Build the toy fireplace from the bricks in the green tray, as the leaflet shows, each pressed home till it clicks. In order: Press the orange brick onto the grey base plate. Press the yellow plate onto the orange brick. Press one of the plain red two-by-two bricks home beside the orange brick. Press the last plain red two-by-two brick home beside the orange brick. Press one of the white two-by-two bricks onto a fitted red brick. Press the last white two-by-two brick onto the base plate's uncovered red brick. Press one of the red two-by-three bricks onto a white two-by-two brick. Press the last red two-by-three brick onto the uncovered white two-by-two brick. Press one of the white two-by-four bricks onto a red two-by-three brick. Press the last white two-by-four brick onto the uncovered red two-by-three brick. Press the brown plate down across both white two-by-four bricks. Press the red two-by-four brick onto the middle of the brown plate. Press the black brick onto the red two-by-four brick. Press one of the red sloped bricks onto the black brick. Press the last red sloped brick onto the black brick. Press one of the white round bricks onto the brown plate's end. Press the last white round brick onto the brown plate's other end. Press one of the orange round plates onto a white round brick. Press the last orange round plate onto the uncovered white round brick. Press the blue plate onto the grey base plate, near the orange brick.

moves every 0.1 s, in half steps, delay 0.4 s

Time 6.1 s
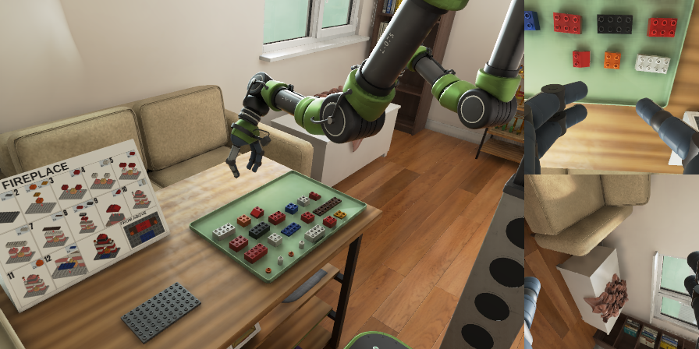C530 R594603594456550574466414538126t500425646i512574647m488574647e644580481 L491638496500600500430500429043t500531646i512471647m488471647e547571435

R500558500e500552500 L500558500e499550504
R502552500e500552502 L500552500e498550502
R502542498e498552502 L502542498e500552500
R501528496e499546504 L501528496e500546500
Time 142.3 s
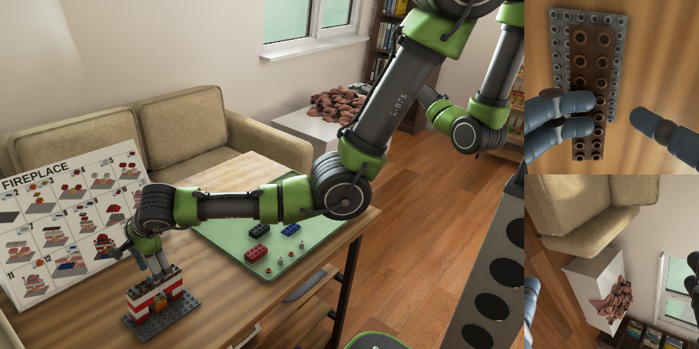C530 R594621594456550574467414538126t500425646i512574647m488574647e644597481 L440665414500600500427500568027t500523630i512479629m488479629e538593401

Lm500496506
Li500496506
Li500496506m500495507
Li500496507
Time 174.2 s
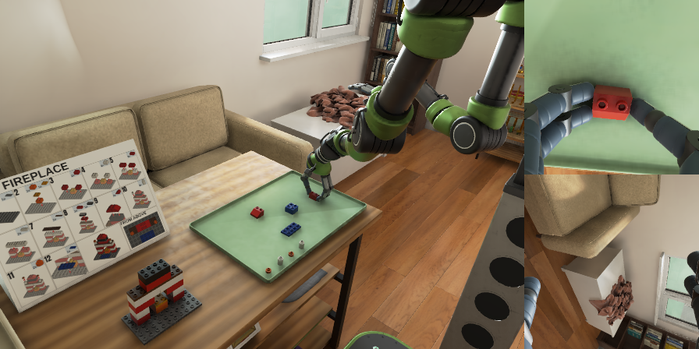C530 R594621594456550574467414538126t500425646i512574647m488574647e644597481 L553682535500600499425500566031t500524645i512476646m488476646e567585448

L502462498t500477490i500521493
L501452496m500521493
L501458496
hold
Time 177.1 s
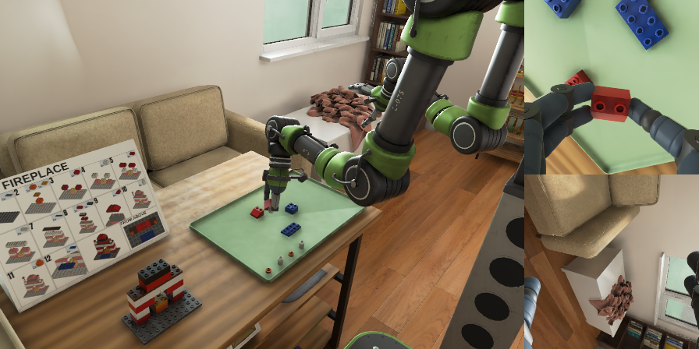C530 R594621594456550574467414538126t500425646i512574647m488574647e644597481 L510662487488595528513529405025t500520644i512478646m488478646e559596415

L440480427514388484500
L438480430511388480500
L438480430509390477500
L438480428505390475500
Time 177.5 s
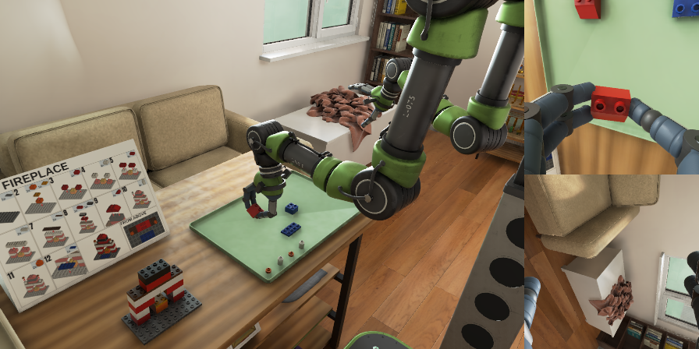C530 R594621594456550574467414538126t500425646i512574647m488574647e644597481 L500659474472592527569539439025t500520644i512478646m488478646e562597407

L435480426502390471500
L435480426502390471500
L436480428502390471500
L436480428503390475500
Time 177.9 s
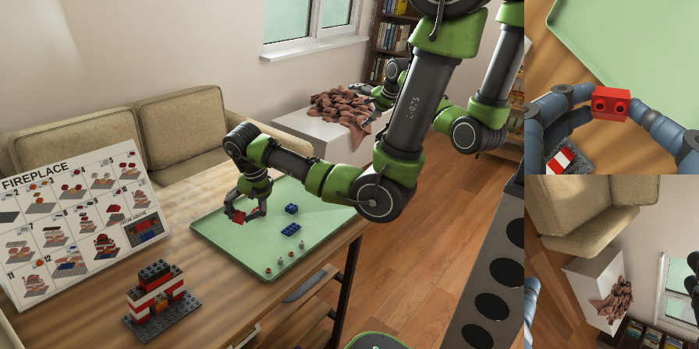C530 R594621594456550574467414538126t500425646i512574647m488574647e644597481 L489656462470594514595531498025t500520644i512478646m488478646e561597406

L435480426501388478500
L437480426502388482500
L437480426502390484500
L438480428502392488500
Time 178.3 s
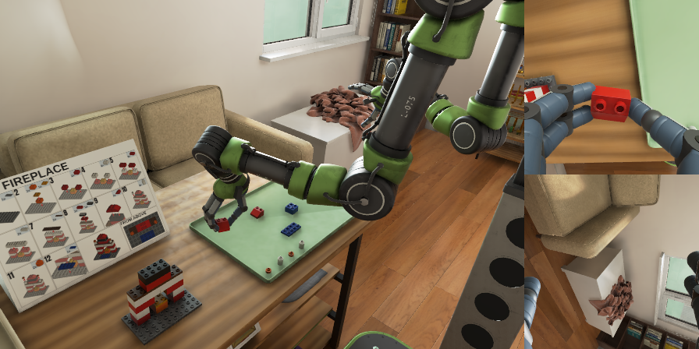C530 R594621594456550574466414538126t500425646i512574647m488574647e644597481 L478653449483598499580515558025t500520644i512478646m488478646e554596407

L437480426501396492500
L437480426500400498500
L437480426500402502500
L438482428499408506500
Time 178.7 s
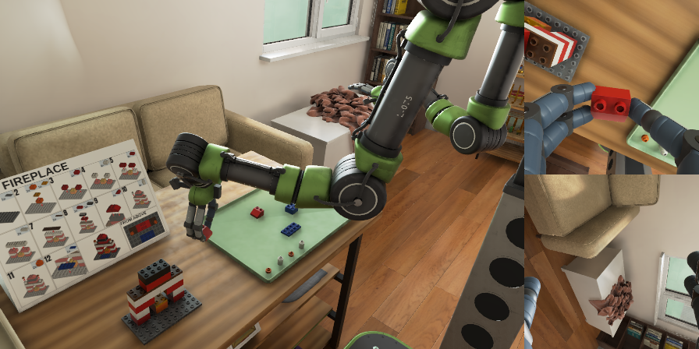C530 R594621594456550574466414538126t500425646i512574647m488574647e644597481 L467650436498600493529507596025t500520644i512478646m488478646e548595405

L440486429499412508500
L447496437497420508500
L459508449499430508500t500479492i500522491m500521492
L476510469499452506500
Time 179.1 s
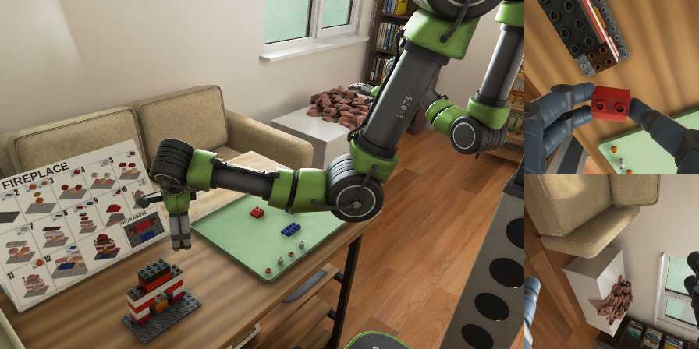C530 R594621594456550574466414538126t500425646i512574647m488574647e644597481 L456646424504600494469507595025t500520644i512478646m488478646e545595403

hold
L499500494
hold
hold
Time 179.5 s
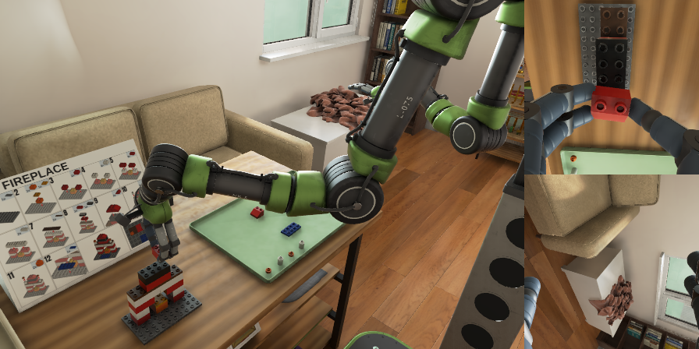C530 R594621594456550574466414538126t500425646i512574647m488574647e644597481 L447646414503600496430505571025t500521644i512478646m488478646e544594402

hold
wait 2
L504500501
hold
hold
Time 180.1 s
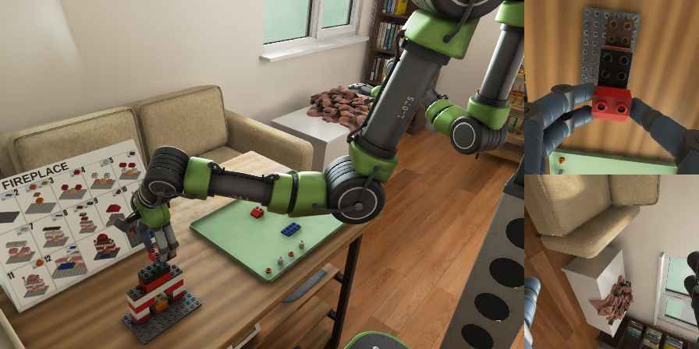C530 R594621594456550574466414538126t500425646i512574647m488574647e644597481 L446647412502600495425504566025t500521644i512479646m488478646e545595401

hold
L504512497502500502500
L504522497504500501500
L503524495504500501500
L502514498
L502508500
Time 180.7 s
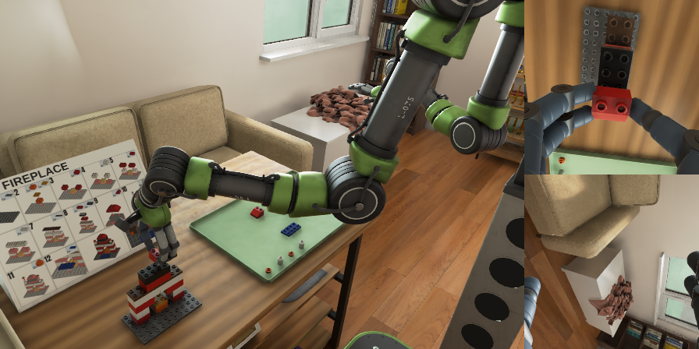C530 R594621594456550574466414538126t500425646i512574647m488574647e644597481 L446647413502600495425504567025t500521644i512479646m488478646e545595401

L504506499
L504508499
L504510499
L504512499
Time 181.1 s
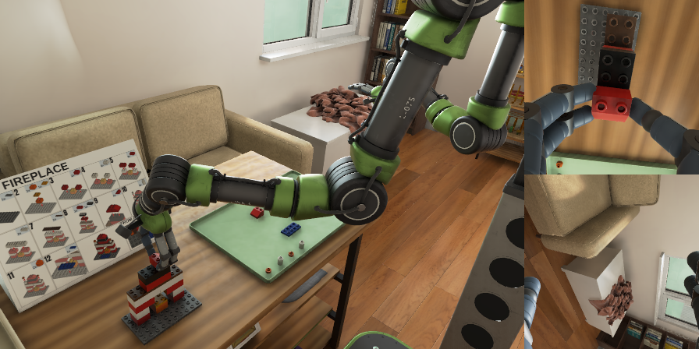C530 R594621594456550574466414538126t500425646i512574647m488574647e644597481 L447650412501600497425503567025t500521644i512479646m488478646e546595401

L504516499
L504520499
L504520499
L506518499
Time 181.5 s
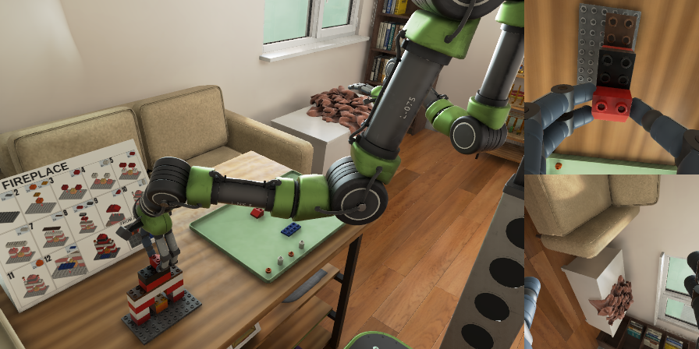C530 R594621594456550574466414538126t500425646i512574647m488574647e644597481 L447651412501600498425502567025t500521644i512479646m488478646e546595401

hold
hold
L504508499t500483494i500515495m500516495
L504502499t500494499i500505499m500506499
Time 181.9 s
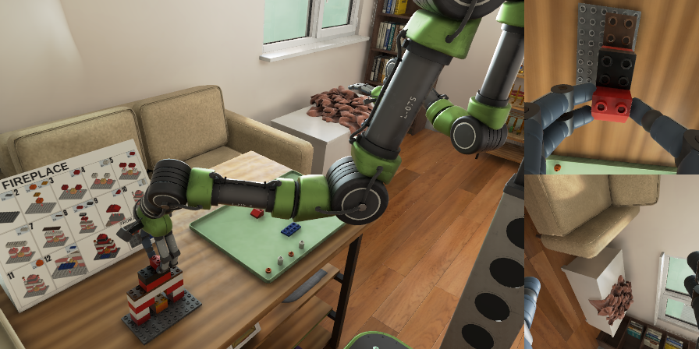C530 R594621594456550574467414538126t500425646i512574647m488574647e644597481 L447652412500600498425502567025t500521644i512479646m488478645e546595401

L504500499t500501500i500499500m500499500
L504498499t500502500i500498500m500498500
L504488499t500503500i500497500m500497500
L504470499500504500500t500500499i500501500m500501500
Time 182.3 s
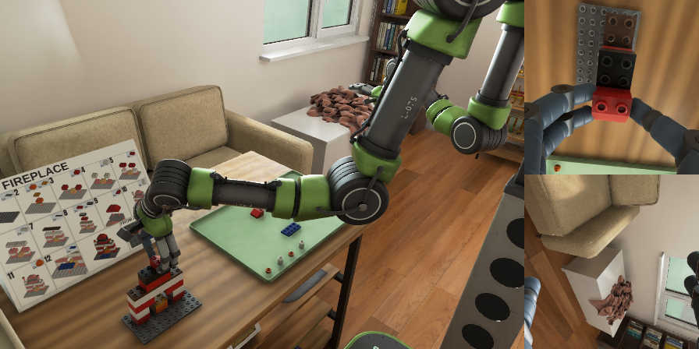C530 R594621594456550574467414538126t500425646i512574647m488574647e644597481 L447652412500600498425502567026t500521644i512479646m488478646e546595401

L505448507498526500500t500504500i500496500m500496500
L511434519498552500500t500505500i500496500
L519442534496576501500t500505501i500495500
L528458545496588501500t500504501m500498501
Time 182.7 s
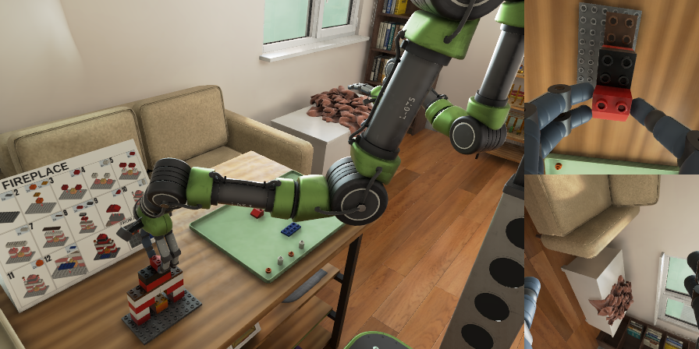C530 R594621594456550574466414538126t500425646i512574647m488574647e644597481 L447651413501600497426502567032t500524645i512476646m488475646e546595401

L535480552494596501500m500498501
L538496557495602505500
L540508559493606507500
L540514559493608511500
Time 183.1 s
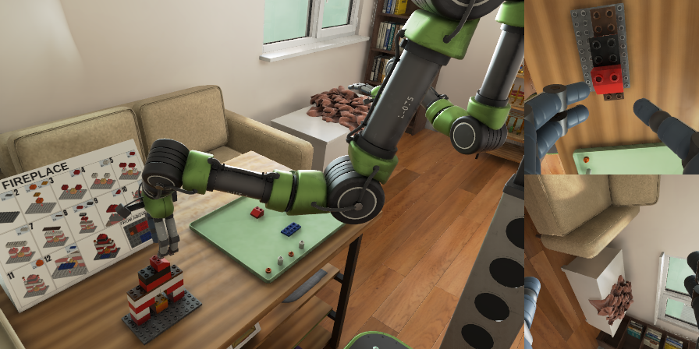C530 R594621594456550574466414538126t500425646i512574647m488574647e644597481 L449642416499600495450504586040t500529645i512472646m488472646e544595401

L540518557492608515500
L540520557491608519500
L538520555491610523500
L538520555489610526500
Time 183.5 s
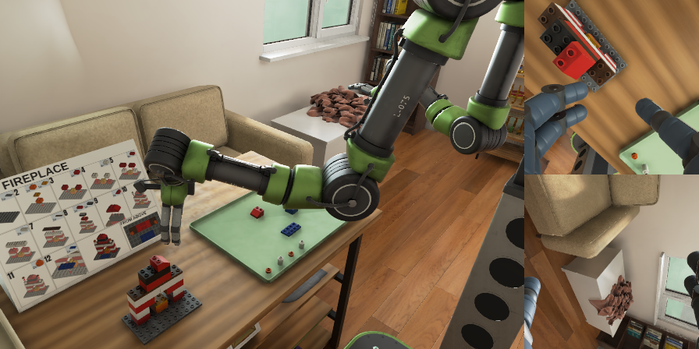C530 R594621594456550574466414538126t500425646i512574647m488574647e644597481 L455641426492599493507508599042t500530645i512471646m488471647e543594403

L538520555490610530500
L538522557488608532500
L536520556486608530500
L536520556484608528500
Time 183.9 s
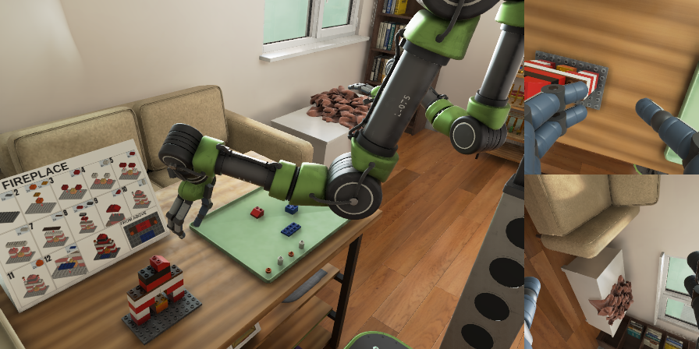C530 R594621594456550574466414538126t500425646i512574647m488574647e644597481 L461645436477597497565518574043t500530645i512471646m488471647e546595405

L536520554483610524500
L536520554481610521500
L534520554478612515500
L534520554473610510500
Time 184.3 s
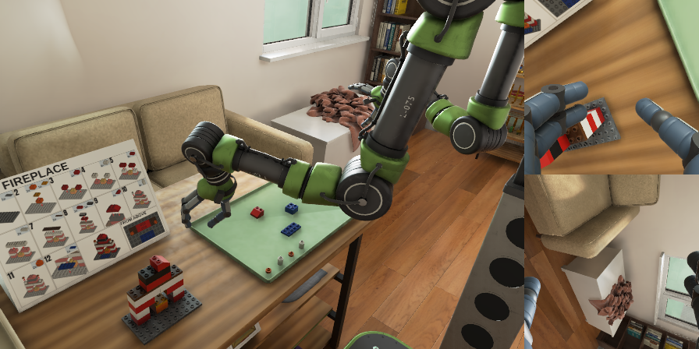C530 R594621594456550574466414538126t500425646i512574647m488574647e644597481 L466648446461592510591537520043t500530645i512471646m488471647e552596406

L534518556470610504500
L536518556468610500500
L536518556467610498500
L534518556469610496500
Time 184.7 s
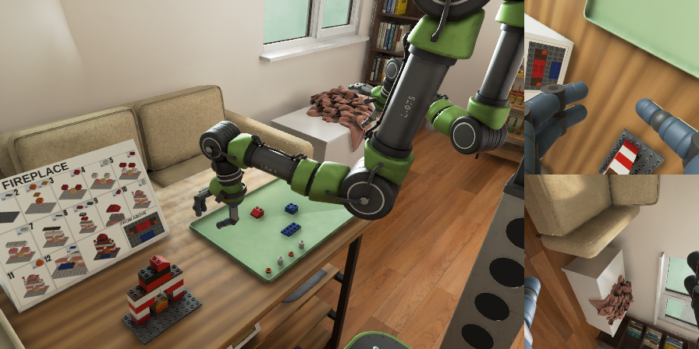C530 R594621594456550574466414538126t500425646i512574647m488574647e644597481 L472652456462589525578545457043t500530645i512471646m488471647e555596407

L534518556471610498500
L534518558474610500500
L534518556476610501500
L534518558478612503500
